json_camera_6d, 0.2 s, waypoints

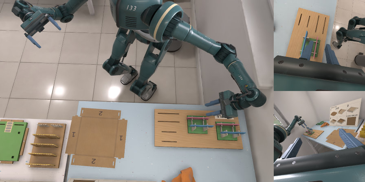R -398 -246 929, 71 67 -21, -70 70 -12, 110. L 333 86 958, -61 29 74, 3 -92 39, 36. Base. Camera 1874, 0 -39 -92
{"right": {"position": [-0.398, -0.246, 0.929], "rotation": [-0.065, -0.231, -0.971, -0.701, 0.703, -0.120], "gripper": 0.110}, "left": {"position": [0.333, 0.086, 0.958], "rotation": [-0.795, -0.259, -0.549, 0.032, -0.921, 0.389], "gripper": 0.036}, "base": [0.000, 0.000, 0.000]}

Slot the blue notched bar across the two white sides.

{"done": true}
